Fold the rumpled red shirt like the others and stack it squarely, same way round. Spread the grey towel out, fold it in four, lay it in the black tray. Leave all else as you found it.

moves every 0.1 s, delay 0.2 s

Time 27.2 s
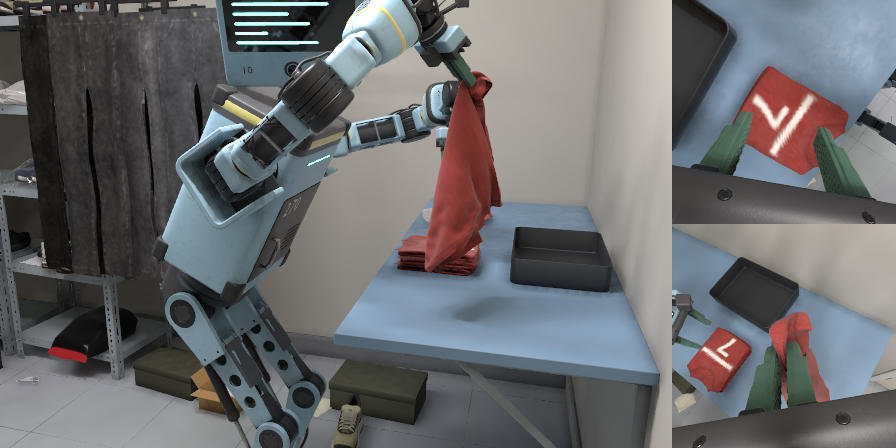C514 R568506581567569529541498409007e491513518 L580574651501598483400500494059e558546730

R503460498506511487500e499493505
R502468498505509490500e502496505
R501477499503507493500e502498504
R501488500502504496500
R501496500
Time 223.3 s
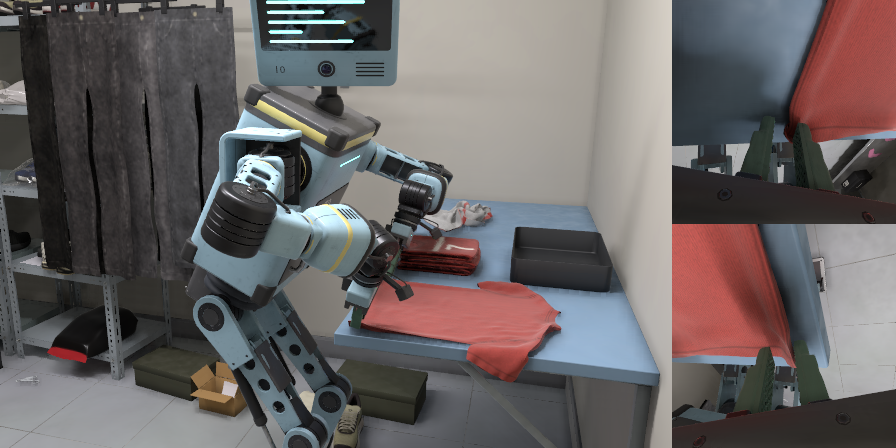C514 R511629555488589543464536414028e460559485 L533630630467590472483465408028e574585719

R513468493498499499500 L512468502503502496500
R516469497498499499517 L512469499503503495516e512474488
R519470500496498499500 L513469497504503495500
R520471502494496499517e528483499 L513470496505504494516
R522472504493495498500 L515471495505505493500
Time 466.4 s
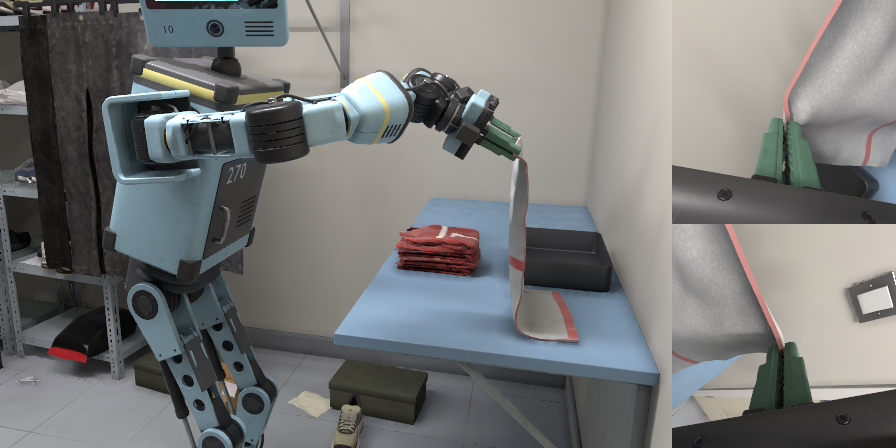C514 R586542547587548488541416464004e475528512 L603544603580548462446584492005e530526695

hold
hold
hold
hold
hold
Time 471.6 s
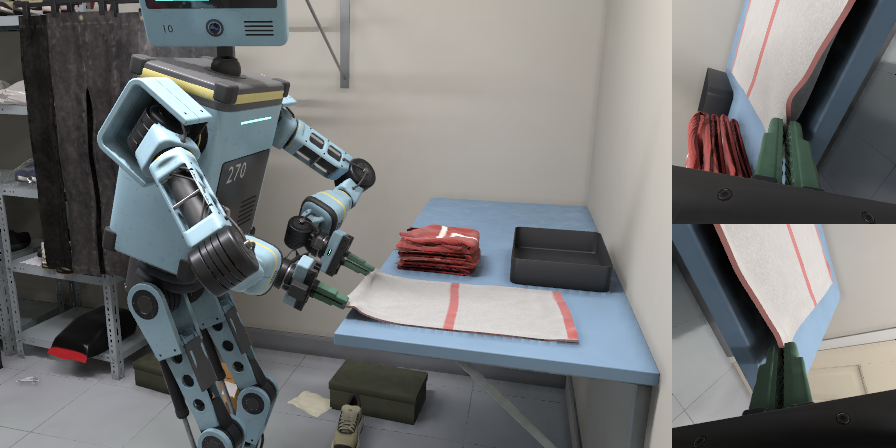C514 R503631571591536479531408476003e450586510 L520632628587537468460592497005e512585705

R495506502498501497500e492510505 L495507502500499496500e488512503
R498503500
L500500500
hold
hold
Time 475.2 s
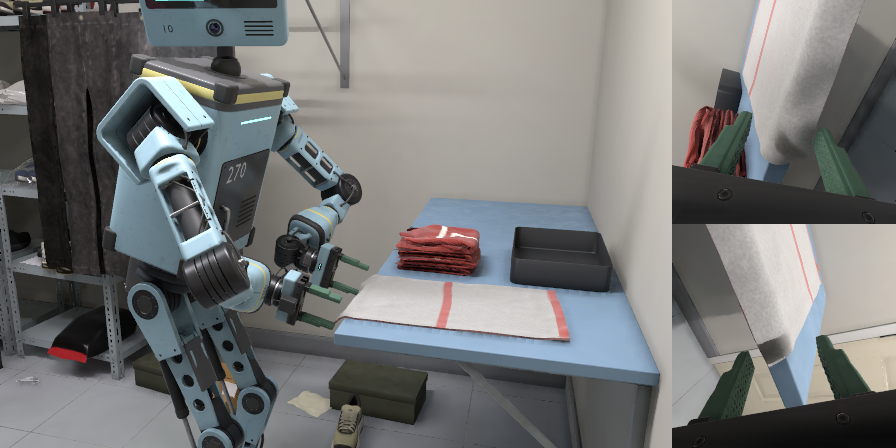C514 R500635572593528475524404483060e446592514 L517637629591527470471596499062e504594707

R501501501497500501500 L498503506504500499500
R501501500497501501500 L499503505504500499500
R501501500496501501500e498503502 L500503505503500499500
R501501500496500501500 L500503505503499499503e495503505
R502500500497500501500 L500502505503499499500
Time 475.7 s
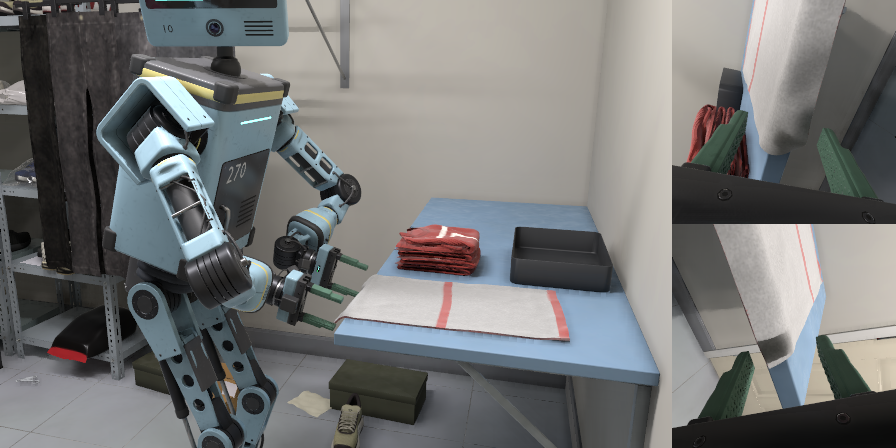C514 R501636572592528473526404489060e446593515 L517638632592527471473596505067e503594708

R503500500 L501502505
R503500499 L504501505
R503501499 L505501504
R503500499 L505500502
R502500499 L505500501
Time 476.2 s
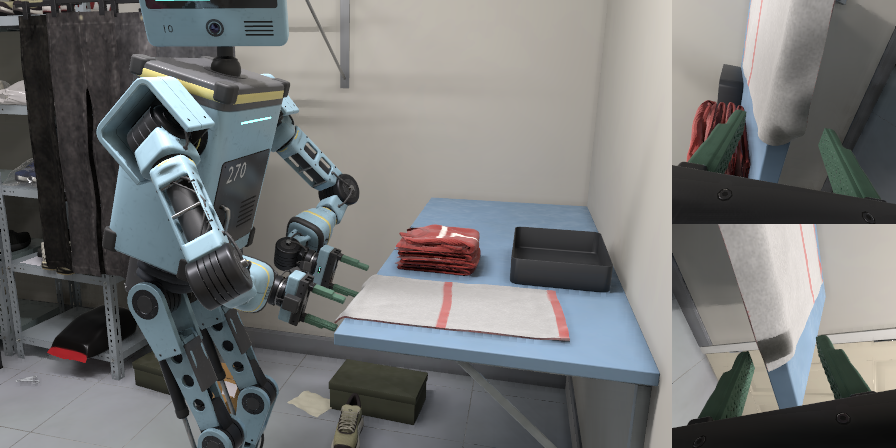C514 R502636572592528472527404491060e447593516 L518639634592527473474596507070e502594711

R502500499 L506500501
R502501499 L506500501
R502500499 L506500501501500500500
R502500500 L505501501
R502500500 L505501501
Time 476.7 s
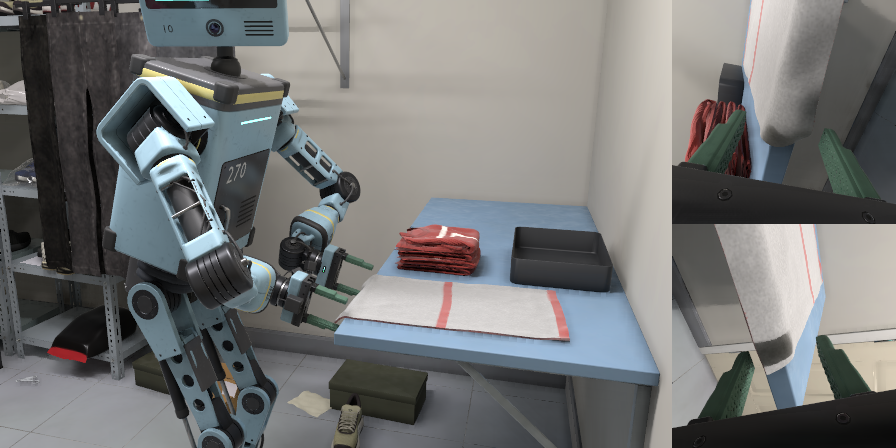C514 R503636572592528472527404491060e447593516 L521639635592527473474596507070e503593712

R502500500 L506500501
R502499499499500500492 L505499500500500500494
R501498499 L503497500
R499498500500500500484 L500496500500500500487
R499498500 L498495500
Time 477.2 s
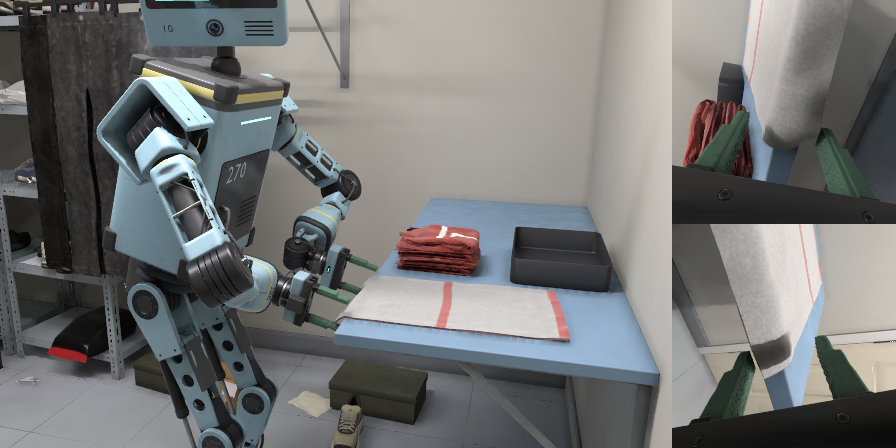C514 R504636571592528472526404492052e447593515 L523639635592528473474596508064e503592713

R499498500 L497495501
R499497500500500500490 L497495501500500500485
R499497501 L496496501
L496497502e502499500
R499499501 L495498502e501499499
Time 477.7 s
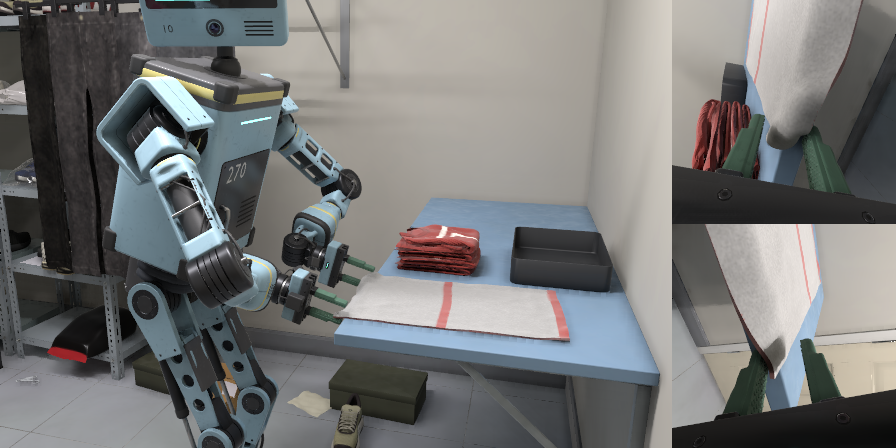C514 R504634571592528472527404492032e447592515 L522636635592528473473596508036e504591714

R499498500500500500493 L495497501500500500489
R499498500 L495497501
R498498500 L496497501
hold
L500499500
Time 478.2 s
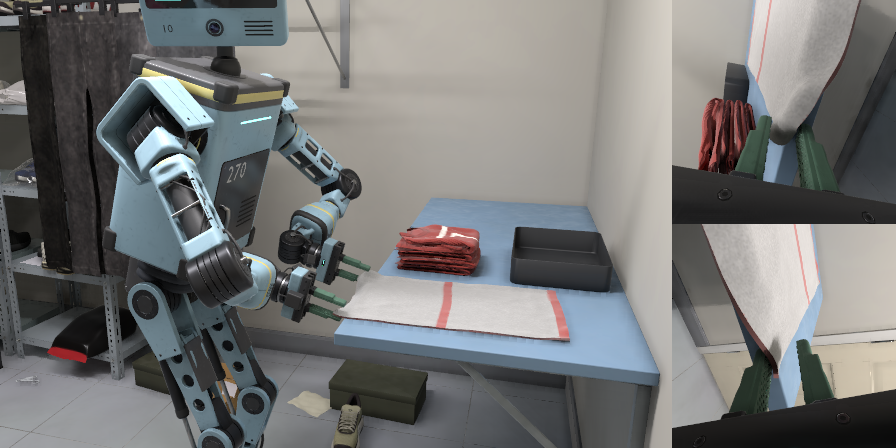C514 R503633572592528472527404492025e447592515 L519635636592528473473596508025e504591714

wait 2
R500500500500500500497 L499500500
L499500501499500499495
R500501501 L498501501
R499502501500500500494 L498501501500500500496
L497501500
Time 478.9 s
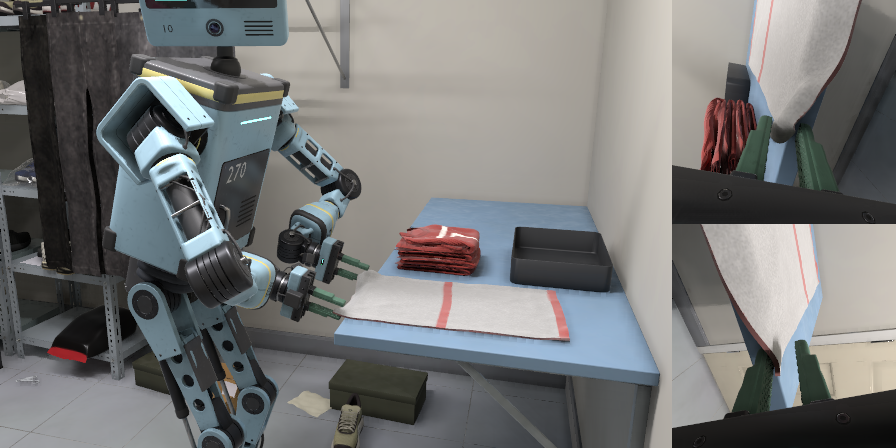C514 R503633572592528472527404492022e447592515 L519634636592527473474596508020e503591714

R499501500500500500495 L497502500500500500495
R499502500 L498502501
R499502500500500500496 L498502501500500500493
R500502500 L498502501
R499502501500500500495 L498502500500500500495
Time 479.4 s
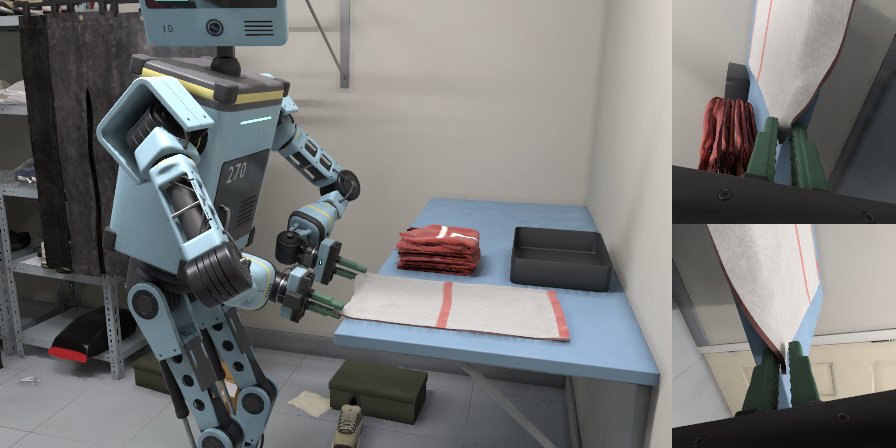C514 R503634572592528472527404492006e446593515 L518635637592527473474596507011e502592714

L499502500500500500495
R499501500 L499502500
hold
hold
hold
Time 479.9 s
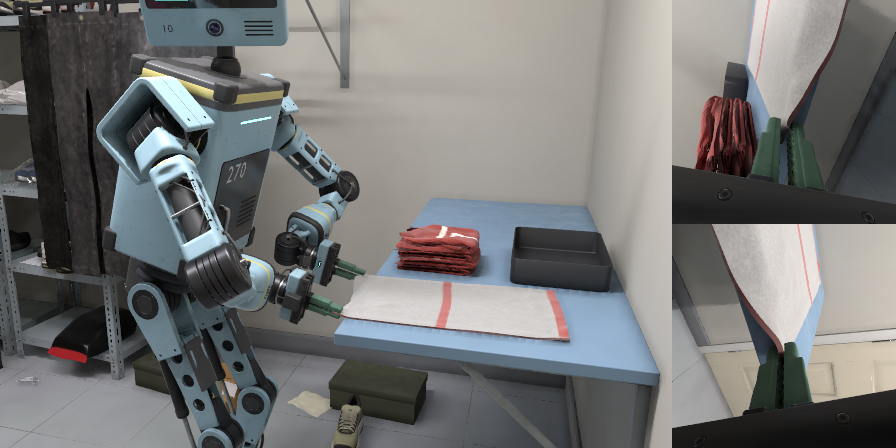C514 R502635572592528472527404492003e446593515 L517636637592527473474596507009e502592714

R502496499502500502500 L503495500500501503500
R504490499504500505500 L505490499500501507500
R506485498506500507500 L508485498499500510500
R507482497507499509500 L510481497499500512500e512482509
R508479497508499510500 L511479497499501513500e514478509
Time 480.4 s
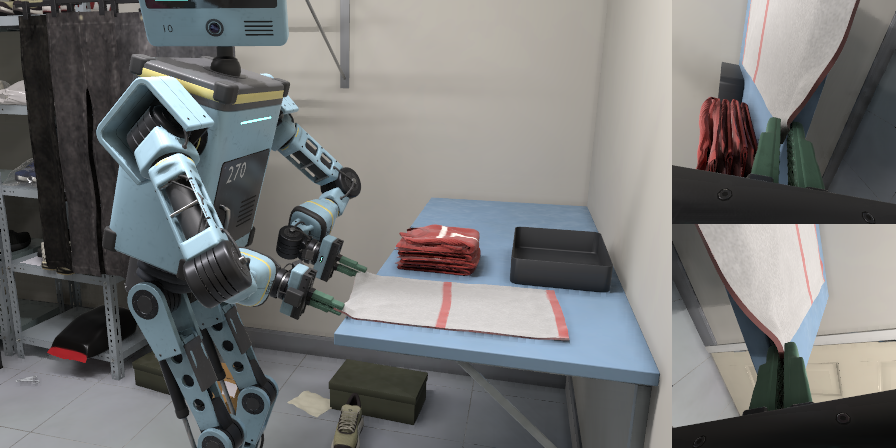C514 R504631572590535474533406487003e446590513 L519632636589535472465594507009e504589716

R508478497508499510500 L511478496499501512500
R508478498507499509500 L511478496499501511500
R508478498507499509500e506480488 L511478497499502511500
R508478497507499509500e506479488 L512478497499502511500
R509478497507499509500e505479489 L512477497499501511500
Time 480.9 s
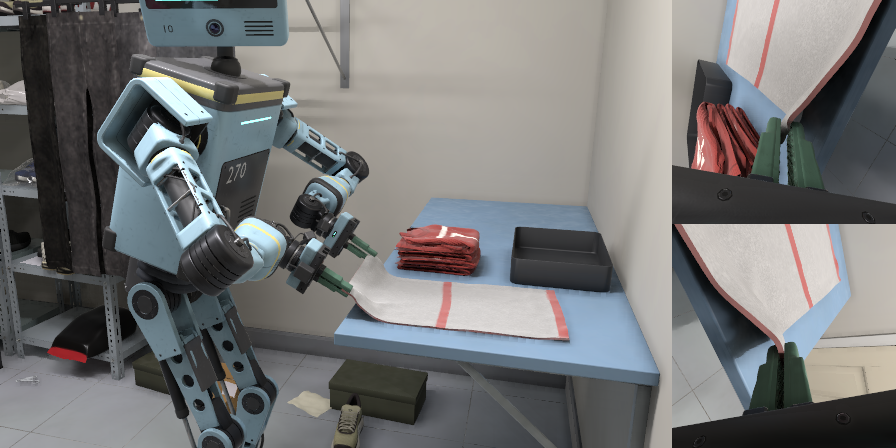C514 R508619570583554482549416475003e449580505 L525621634578554469445583506008e511577722

R508478497506499508500e504480490 L511477497499501510500
R508478497506499508500 L510477497499502510500
R508478498506498508500 L509478497499502509500
R508477498506498508500 L508477497499502509500
R507476498505499507500 L508476498500502509500
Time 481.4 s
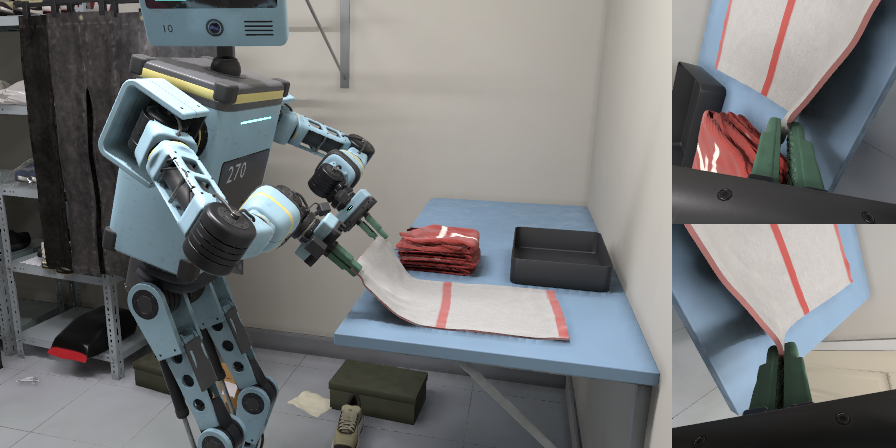C514 R512607569574567492562428467003e451569499 L531608633566567466430571506008e515565725

R506475498504499507500 L507475498500502508500
R506475498505498507500 L506475499500502508500e505477503
R506475498505498507500 L506475499500502508500e505477503
R505475498504498506500 L505475498500502508500e504479502
R505475498504498506500 L504475498500502507500
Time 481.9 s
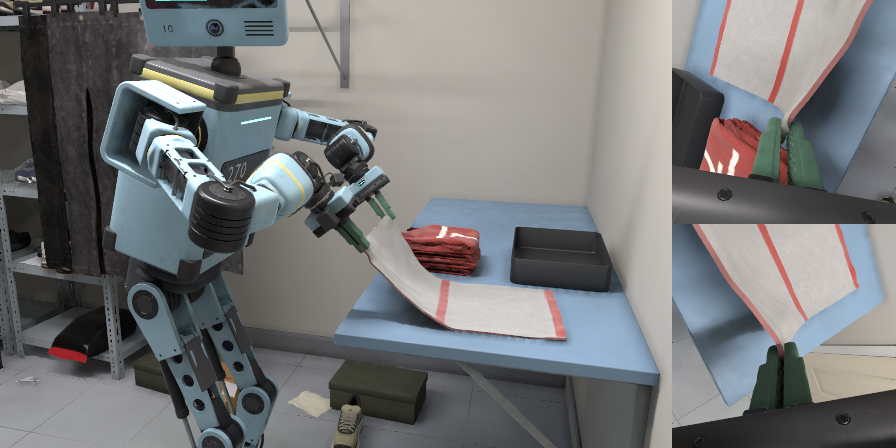C514 R515593568564577501571440463003e453559496 L535594632553577464420560509008e518553728

R505474498504499506500 L505474499500501507500
R504475499503499506500e504480498 L504475499500501507500
R504480499502499505500 L503479500500502505500
R503485499502499503500 L501485500500502503500
R501493500 L500493500
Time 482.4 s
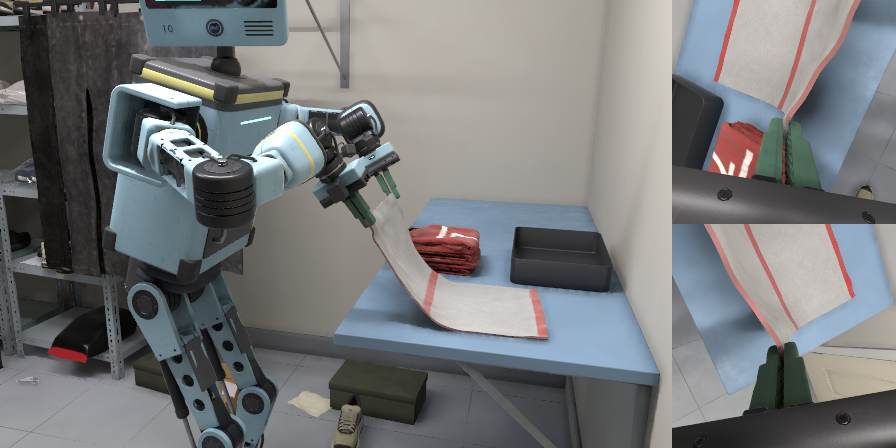C514 R518580567556582507578450462003e455549495 L537581631542582462414549511005e519544728

R500497500
L500500500500500500490
hold
hold
hold
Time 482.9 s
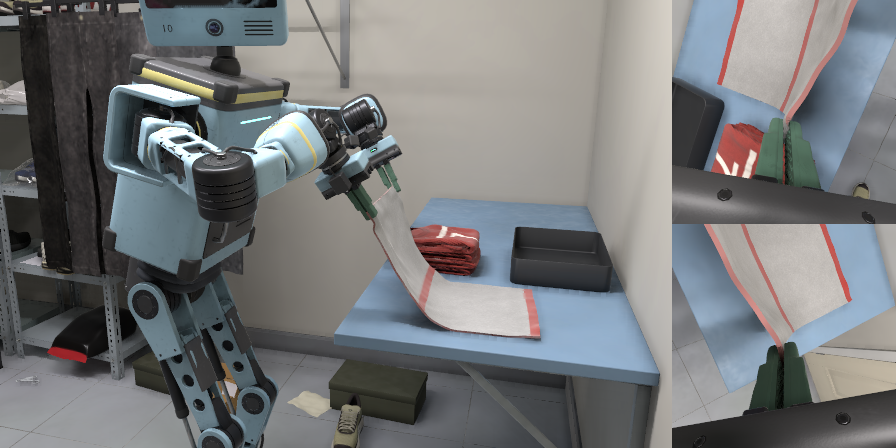C514 R518578567555583509579452462003e455548495 L537579631541583462413548512004e519543728

hold
hold
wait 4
B507501500
B520501500
B536501500
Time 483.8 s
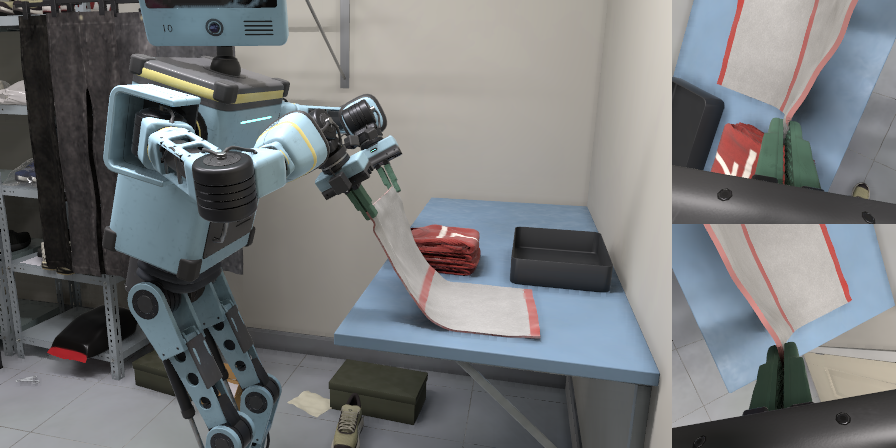C514 R518578567555583508579451462003e455548495 L537579631541583462413548512004e519543728

L506503498501500501500 B548501500
B553502500
B551502500
B542501500
L497498501 B528501500
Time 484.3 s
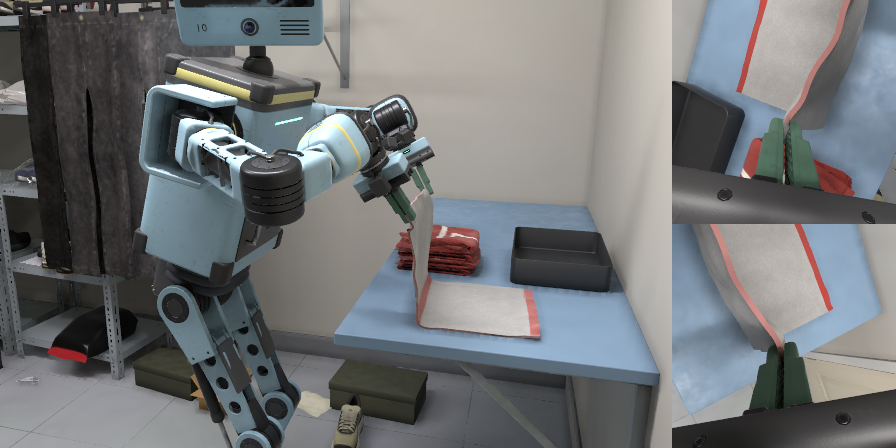C514 R540578561555583509579452462003e474548490 L559580625541583463413548512004e538543723

B512500500
hold
hold
hold
hold
